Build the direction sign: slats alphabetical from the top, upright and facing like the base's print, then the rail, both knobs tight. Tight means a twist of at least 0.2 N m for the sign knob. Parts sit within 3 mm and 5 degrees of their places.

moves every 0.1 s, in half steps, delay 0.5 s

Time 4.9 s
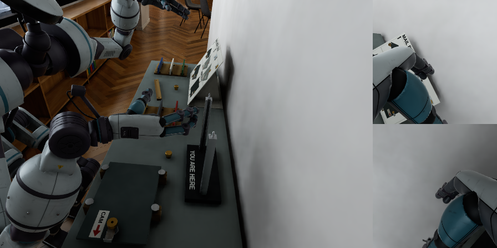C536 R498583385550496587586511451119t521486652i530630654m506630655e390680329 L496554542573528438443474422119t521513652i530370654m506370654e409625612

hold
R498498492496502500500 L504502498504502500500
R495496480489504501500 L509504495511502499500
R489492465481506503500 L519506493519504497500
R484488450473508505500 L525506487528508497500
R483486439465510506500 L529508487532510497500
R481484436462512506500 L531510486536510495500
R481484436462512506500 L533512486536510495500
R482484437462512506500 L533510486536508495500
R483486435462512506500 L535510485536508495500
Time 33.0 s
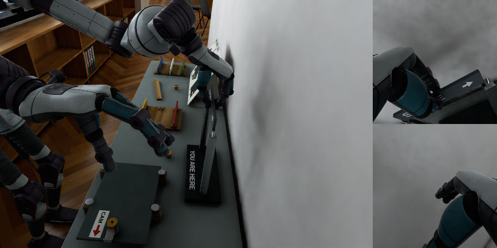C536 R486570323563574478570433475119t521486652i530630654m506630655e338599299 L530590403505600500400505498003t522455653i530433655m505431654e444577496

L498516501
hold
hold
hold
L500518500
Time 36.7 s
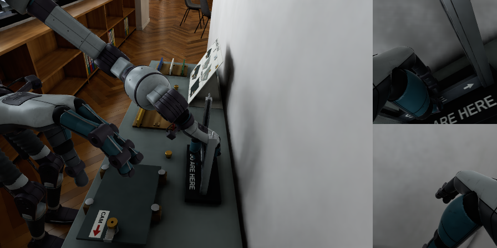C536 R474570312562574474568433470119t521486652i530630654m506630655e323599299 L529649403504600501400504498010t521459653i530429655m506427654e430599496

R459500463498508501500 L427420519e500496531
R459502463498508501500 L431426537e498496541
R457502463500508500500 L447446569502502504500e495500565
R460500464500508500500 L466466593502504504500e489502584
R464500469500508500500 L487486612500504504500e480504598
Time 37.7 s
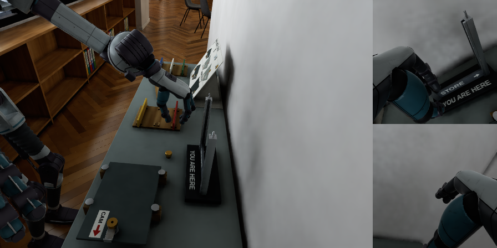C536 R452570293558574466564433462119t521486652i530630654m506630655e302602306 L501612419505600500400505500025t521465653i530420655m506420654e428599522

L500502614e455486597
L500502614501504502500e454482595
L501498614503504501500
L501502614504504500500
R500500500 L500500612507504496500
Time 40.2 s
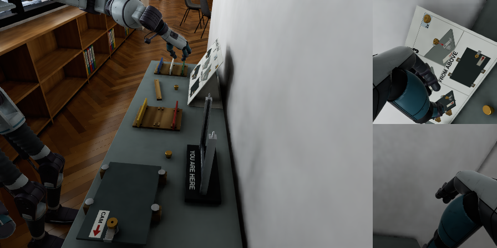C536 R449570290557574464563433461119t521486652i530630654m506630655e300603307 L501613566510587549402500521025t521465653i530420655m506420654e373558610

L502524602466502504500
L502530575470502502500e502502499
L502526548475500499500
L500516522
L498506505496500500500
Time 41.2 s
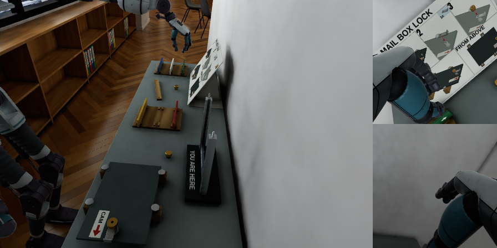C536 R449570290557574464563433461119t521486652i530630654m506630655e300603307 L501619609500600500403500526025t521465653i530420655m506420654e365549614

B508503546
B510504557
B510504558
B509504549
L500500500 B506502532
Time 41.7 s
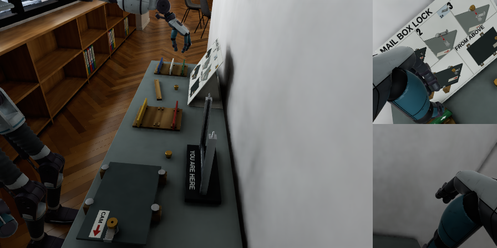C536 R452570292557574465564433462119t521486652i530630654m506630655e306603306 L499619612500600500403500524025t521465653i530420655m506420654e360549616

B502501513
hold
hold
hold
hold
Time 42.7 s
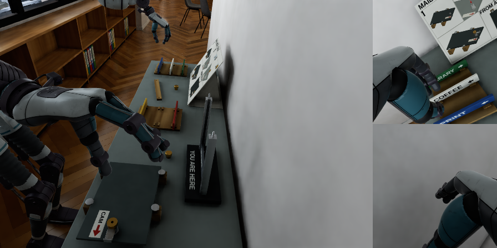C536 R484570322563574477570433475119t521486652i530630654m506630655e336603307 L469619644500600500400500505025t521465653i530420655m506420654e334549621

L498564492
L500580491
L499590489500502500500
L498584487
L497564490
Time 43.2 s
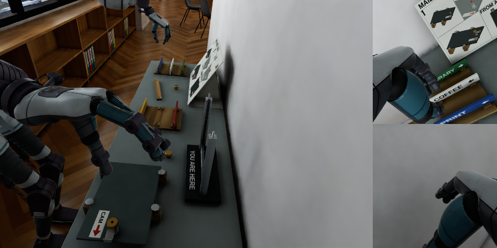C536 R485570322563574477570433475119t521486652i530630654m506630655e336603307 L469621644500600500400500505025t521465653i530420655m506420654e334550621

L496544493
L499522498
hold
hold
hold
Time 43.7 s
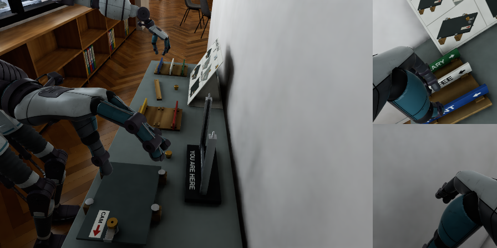C536 R485570322563574477570433475119t521486652i530630654m506630655e336603307 L468641642500600499400500506025t521465653i530420655m506420654e337559619

L502512499t500498500i500502500
L504526498502502499500t501494499i500504499m500501500
L503542496t500497500i500502500
L502546499t500498500i500502500
L502542499t500501500i500499500m500502500
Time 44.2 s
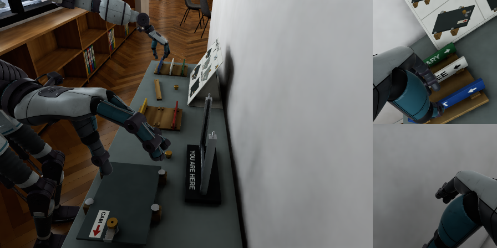C536 R485570322563574477570433475119t521486652i530630654m506630655e336603307 L468646641500600500400500506025t521465653i530420655m506420654e337560619

L500532500e509510495
L500516500t500501500i500499500
hold
hold
Lt500499500i500502500m500502500
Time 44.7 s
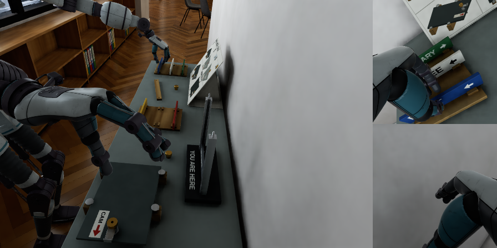C536 R485570322563574477570433475119t521486652i530630654m506630655e336603307 L469654641500600500400500507019t521461653i530423655m506421654e338564617

Lt500495500i500505500m500505500
Li500505500m500505500
Lt500496500i500505500m500505500
Lt500496500i500505500m500505500
Lt500496500i500506500m500505500
Lt500498500i500506500m500505500
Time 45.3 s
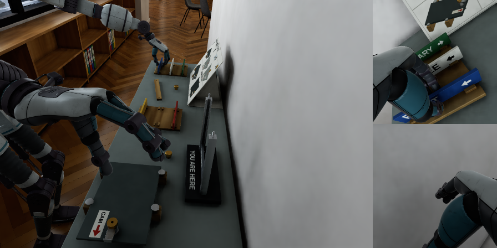C536 R485570322563574477570433475119t521486652i530630654m506630655e336603307 L469657641500600500400500507019t521462653i530422655m506423654e340565617

Lt500497499i500502499m500501499
Lt501491497i500504497m500502498
Lt501485495i499507496m501503497
Li499509497m501504498
hold
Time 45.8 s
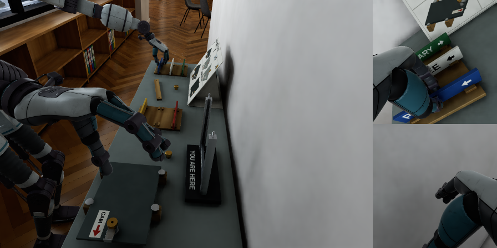C536 R485570322563574477570433475119t521486652i530630654m506630655e336603307 L469657641500600500400500507006t522456654i530430655m506430655e340565617

Lm500505498
hold
hold
L500480500
L500456500
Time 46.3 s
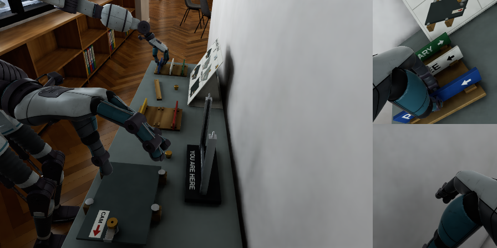C536 R485570322563574477570433475119t521486652i530630654m506630655e336603307 L469657641500600500400500507003t522454653i530431654m506431654e340565617

L501424493502500499500
L503410479504500500500
L511412450511500499500
L517428422516500496500
L523448399521500494500
L524460392527500491500
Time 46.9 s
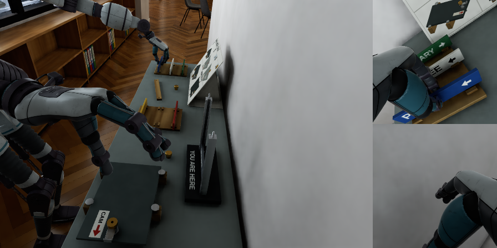C536 R485570322563574477570433475119t521486652i530630654m506630655e336603307 L469651641501600501400500506003t521454653i529431655m506431654e338561618

L524468387529500487500
L525468389530500485500
L525466389529502483500
L525466389530502480500
L523468390529502478500e529550483
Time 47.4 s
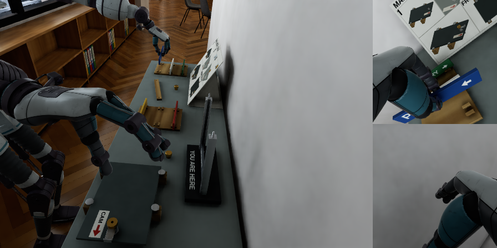C536 R485570322563574477570433475119t521486652i530630654m506630655e336603307 L472633627503599512400502506003t521454653i529431655m506431654e334553620

L523468390529502477500e536558478
L524466392526502476500e540564473
L523468390520504478500
L524468392512504480500
L525466393505504484500
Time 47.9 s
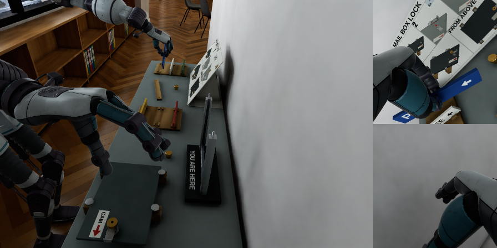C536 R485570322563574477570433475119t521486652i530630654m506630655e336603307 L479624599517591537401514509003t521454653i529431655m506431654e336560619

L526466395498504487500
L526466395495504489500e558548460
L526466395493504490500e562544458
L526464395493504490500e562544453
L525466393493504490500e563546448
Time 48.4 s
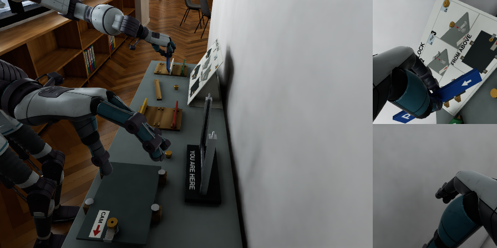C536 R485570322563574477570433475119t521486652i530630654m506630655e336603307 L486615571534578553406531515003t521454653i529431655m506431654e346576612

L526464395493504490500
L526466395491506491500
L524464396492506493500
L524462396490504494500e571530437
L526462395487504497500e576522433
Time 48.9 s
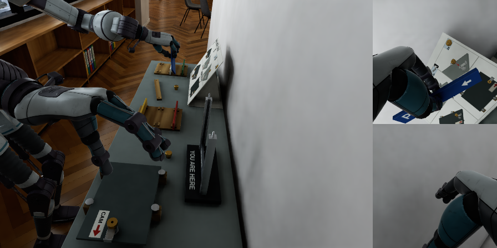C536 R485570322563574476570433475119t521486652i530630654m506630655e336603307 L493606544544576548410541516003t521454653i529431655m506431654e361589601

L528462396482504505500e580516428
L529460398478504513500e586508421
L529462398475504522500e592500416
L529460398476502523500e594492410
L531462397477502525500e593486404
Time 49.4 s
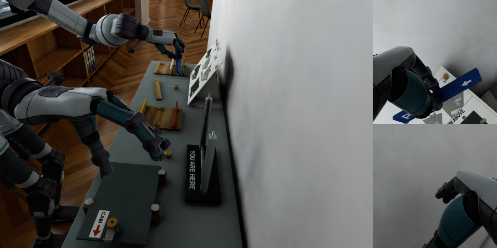C536 R485570322563574476570433475119t521486652i530630654m506630655e336603307 L499596517551576540414549516003t521454653i529431655m506431654e378599585

L533462396478500527500e590480399
L533466396479500529500e585476394
L532470394481500530500e578470393
L532476394483500529500e577452408
L533476392487500527500e578420436
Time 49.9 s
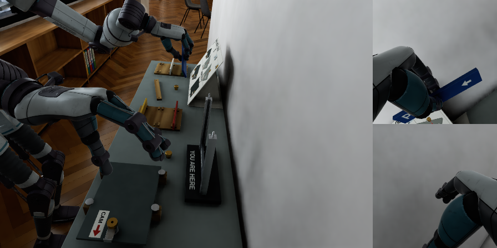C536 R485570322563574476570433475119t521486652i530630654m506630655e336603307 L507586487539589522408538509003t521454653i529431655m506431654e405600560

L532484394488500526500e576400455
L532488394490500521500e568392461
L531496393495500512500e553412451
L530496391e540444428
L528500387497500499500e529470411
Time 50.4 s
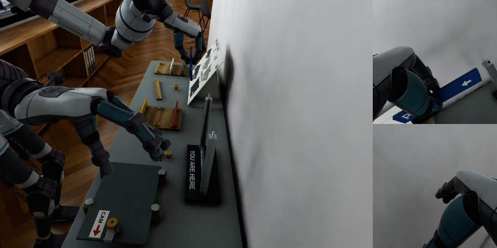C536 R485570322563574476570433475119t521486652i530630654m506630655e336603307 L515579459515599505401514504003t521454653i529431655m506431654e427589536

L526502388e524474410
L528502392e525448425
L527502399498498496500e527422442
L523506421e521424458
L516512443e514446470
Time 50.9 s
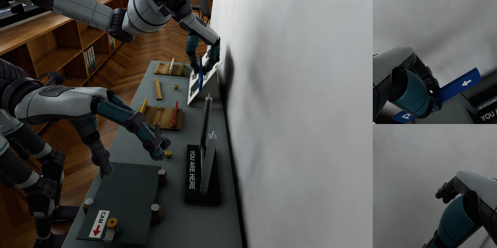C536 R485570322563574476570433475119t521486652i530630654m506630655e336603307 L522578431501600501400501504003t521454653i529431655m506431654e440569519

L511514463e508468480
L509510473e505480484
L507506487e501490493
L503504496e500498500
hold
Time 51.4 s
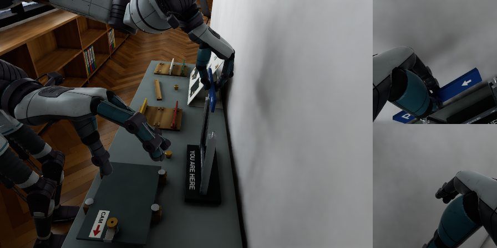C536 R485570322563574476570433475119t521486652i530630654m506630655e336603307 L528578407501600501400501503003t521454653i529431655m506431654e445555505

L498500501
L499502503m500504499
L497518508499502498500e502498521
L496536515496502497500e502496539
L497544517e502490539
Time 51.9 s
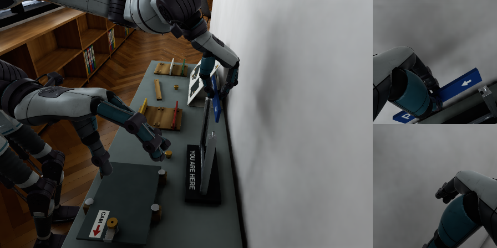C536 R485570322563574477570433475119t521486652i530630654m506630655e336603307 L530581400502600500400502503003t521454653i529431655m506431654e446550501

L497540513497502499500e501486529
L498524505e501490515
L500510500e501496506
hold
hold
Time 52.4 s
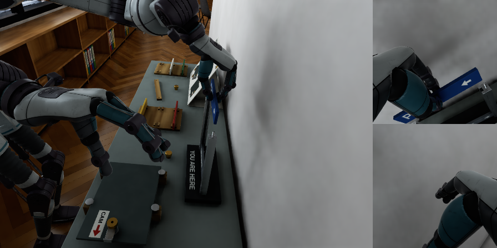C536 R485570322563574477570433475119t521486652i530630654m506630655e336603307 L529586402504600499400504504003t521454653i529431655m505431655e447549507

L500508500502498499500e501494497
L500518500504498498500e502490495
L499522498e503486496
L499520498e503486501
L500516500e504486503
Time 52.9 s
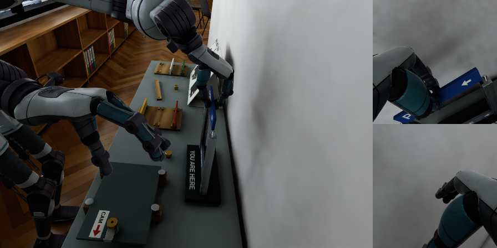C536 R485570322563574477570433475119t521486652i530630654m506630655e336603307 L529590403504600498400504505003t521454653i529431655m505431655e447548509

L501514502e501488502
Le501492502
hold
hold
hold
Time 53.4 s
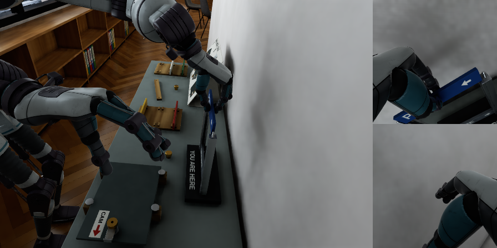C536 R485570322563574477570433475119t521486652i530630654m506630655e336603307 L529594403505600500400505504003t521454653i529431655m505431655e447545509

hold
hold
L500518500
L500538500
L500566500
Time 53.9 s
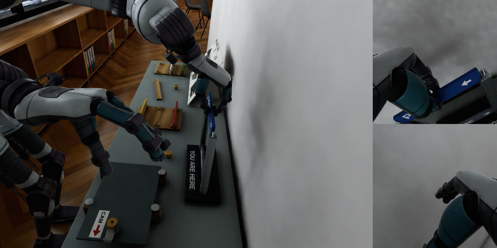C536 R485570322563574477570433475119t521486652i530630654m506630655e336603307 L529596403505600500400505504003t521454653i529431655m505431655e447544509

L500580500e493536495
L500592500e492540493
L500592500e491544491
L497596499e488550490
L500592500e487548488
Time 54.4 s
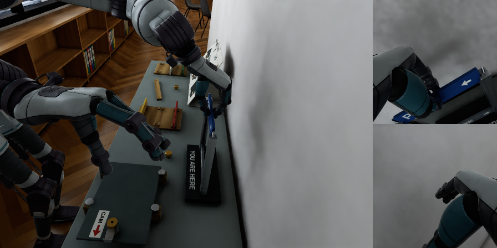C536 R485570322563574477570433475119t521486652i530630654m506630655e336603307 L529600403505600500400505504003t521454653i529431655m505431655e447546509

L500590500e487546487
L498586501e488544486
L498568501e490534489
L500548500e494524492
L500528500
